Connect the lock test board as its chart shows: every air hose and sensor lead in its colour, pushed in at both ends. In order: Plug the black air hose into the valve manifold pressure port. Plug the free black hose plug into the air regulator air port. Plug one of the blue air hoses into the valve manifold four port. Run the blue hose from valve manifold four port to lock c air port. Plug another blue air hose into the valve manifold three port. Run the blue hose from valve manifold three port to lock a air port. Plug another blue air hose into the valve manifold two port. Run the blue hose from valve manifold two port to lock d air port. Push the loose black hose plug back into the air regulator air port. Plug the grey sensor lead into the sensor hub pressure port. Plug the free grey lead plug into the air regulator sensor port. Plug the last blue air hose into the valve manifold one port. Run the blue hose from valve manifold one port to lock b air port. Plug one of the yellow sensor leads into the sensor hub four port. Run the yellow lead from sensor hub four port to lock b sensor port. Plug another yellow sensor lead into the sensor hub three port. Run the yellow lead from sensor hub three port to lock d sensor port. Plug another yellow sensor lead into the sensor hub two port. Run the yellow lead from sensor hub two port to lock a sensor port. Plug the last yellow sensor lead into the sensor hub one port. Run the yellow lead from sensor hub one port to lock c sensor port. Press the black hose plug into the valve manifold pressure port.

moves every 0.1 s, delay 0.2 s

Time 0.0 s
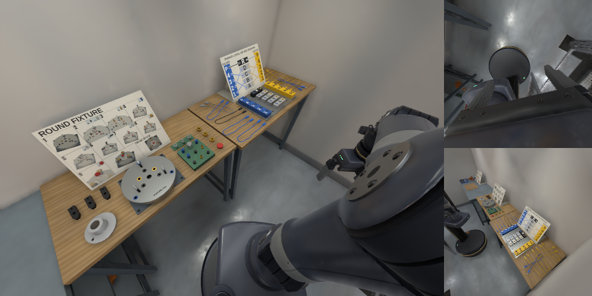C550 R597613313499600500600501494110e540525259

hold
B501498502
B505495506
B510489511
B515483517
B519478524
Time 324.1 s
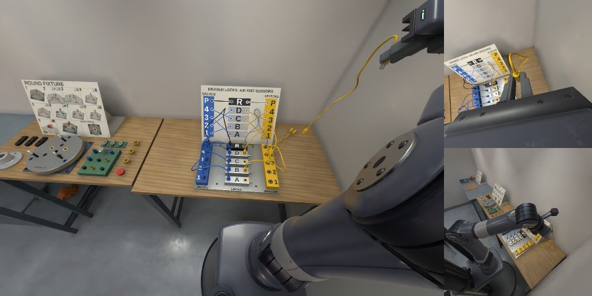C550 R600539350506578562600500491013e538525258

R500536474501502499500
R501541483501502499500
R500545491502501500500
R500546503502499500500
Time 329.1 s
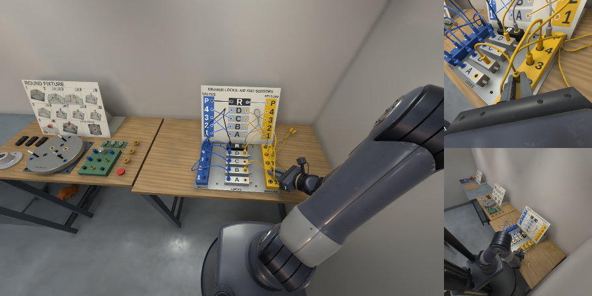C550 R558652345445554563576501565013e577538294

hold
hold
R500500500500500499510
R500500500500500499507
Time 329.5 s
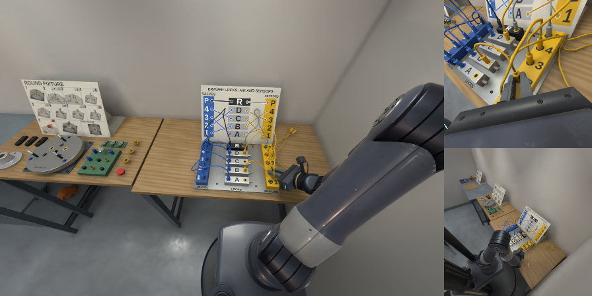C550 R557652344446556563576501565013e576537294

hold
hold
R501498498
R503494496
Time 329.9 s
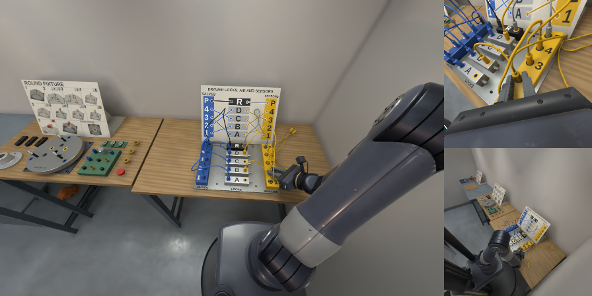C550 R558652344446556563576500565020e575537293

R506485492
R511476487
R517471481
R522470476499501500500
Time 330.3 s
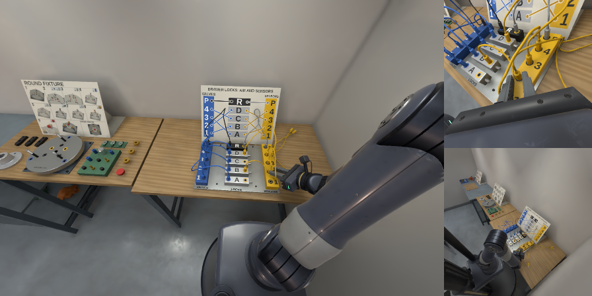C550 R560646341446556563576500565020e571533286

R526473475497501498500
R527479479494502495500
R528483485490503492510
R527487491486503490500
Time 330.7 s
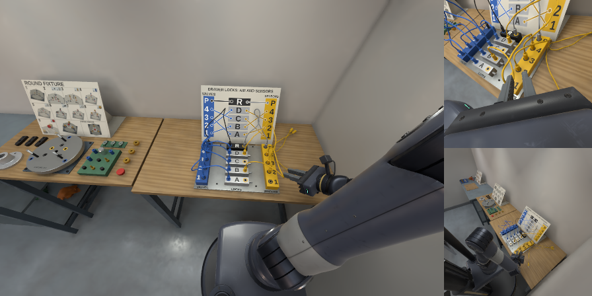C550 R571634331450561561577500564020e561527272

R526491497483504488500
R525493503481505485500
R523495507479505485500
R521497510478504485500
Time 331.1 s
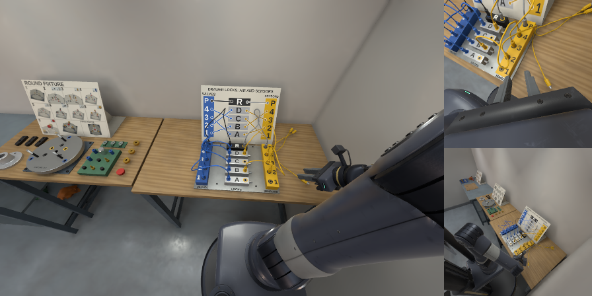C550 R582630329466582546581501559030e550525267

R518499513479504485500
R513500516479504486500
R509501519480504487500
R504504521481504488500
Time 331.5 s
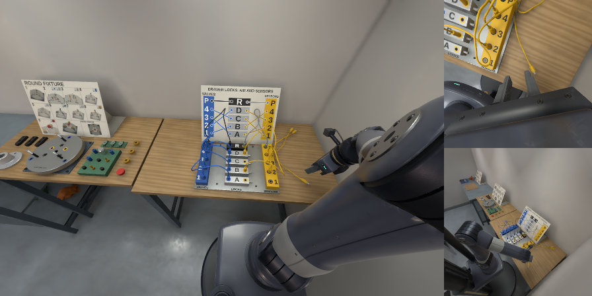C550 R590629336490599514585501553030e551526271

R501505522482503489500
R500505520484502490500
R500504518486502491500
R499504516487502493500
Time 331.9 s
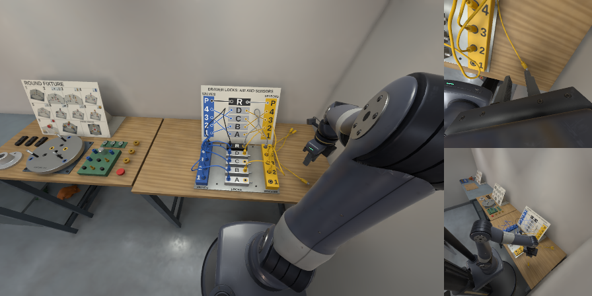C550 R591631344505599490586500550030e555529285

R499503513490502495500
R500502508494501496500
R500501503497501498500
hold
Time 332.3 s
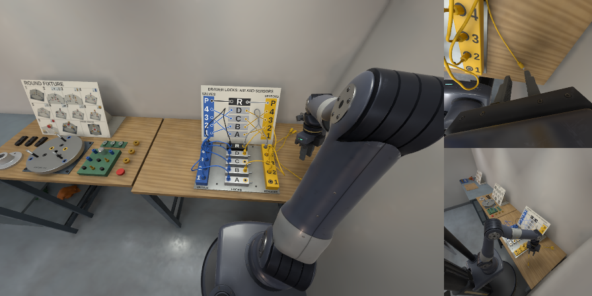C550 R590633350514596475588500548030e556533296

hold
R500500499500499500500
hold
hold
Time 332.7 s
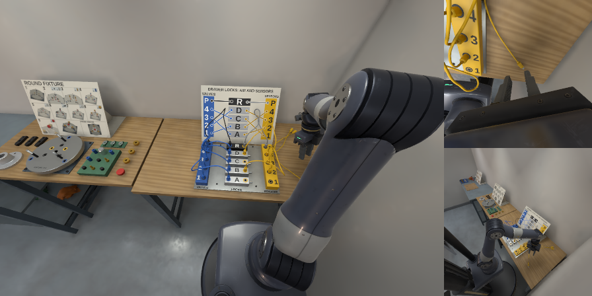C550 R590633350514596474588500548030e557533297

R500503498497498499500
R501507496494496497500
R501512494490492494500
R502515491487488491500
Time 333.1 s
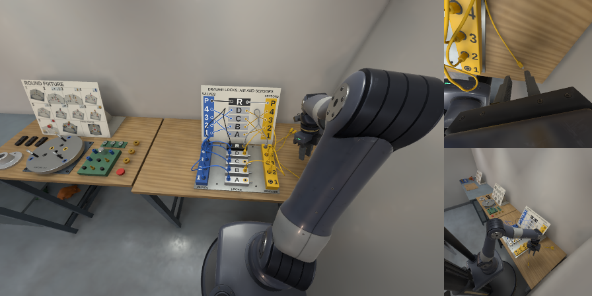C550 R590634349517594470586500551030e557534299

R502517488485485489500
R503516487485485488500
R502517489487487488500
R501519492490490490500
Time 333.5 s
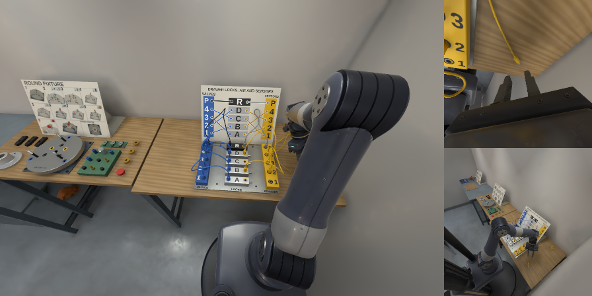C550 R591642345539582457574500567030e554538307

R501516496494494494500
R501511498497496497500
R500505499
hold
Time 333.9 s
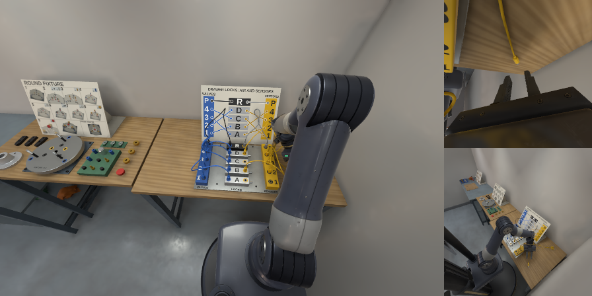C550 R592648342552572454566500575030e552542314

hold
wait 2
R503504497500500500496
R506508494
R510514491
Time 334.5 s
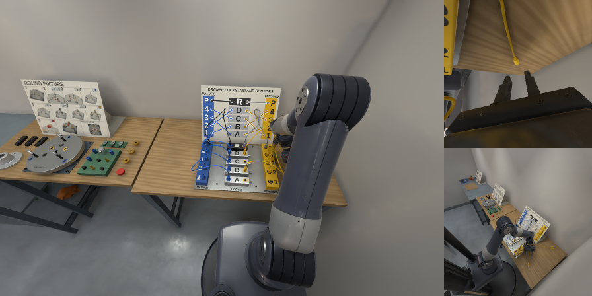C550 R592649342552572454566500575029e553543315

R512518489
R511519489
R509517492
R506514495500499500500
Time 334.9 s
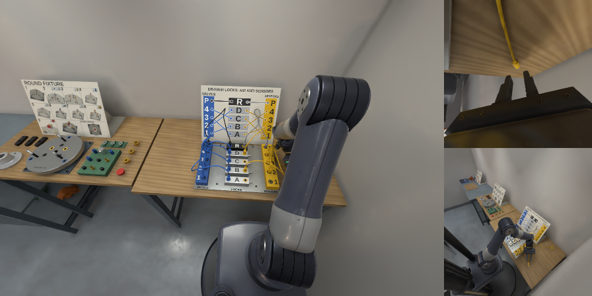C550 R596656339552572454566500575026e556545318

R503512496
R501509497
R501506498
R501502499
